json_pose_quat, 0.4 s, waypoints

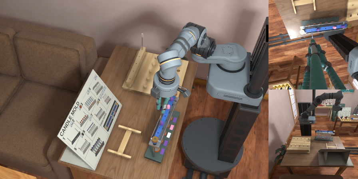R 336 435 375, 3 -1 -100, 48 -87 2, 15. Base. Camera 241 1234 1498, 16 -60 -78, -97 -25 -1
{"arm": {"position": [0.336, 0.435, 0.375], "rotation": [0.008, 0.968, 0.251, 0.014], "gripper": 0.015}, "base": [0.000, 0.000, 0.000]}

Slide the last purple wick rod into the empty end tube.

{"arm": {"position": [0.336, 0.435, 0.367], "rotation": [0.003, 0.968, 0.251, 0.014], "gripper": 0.007}}
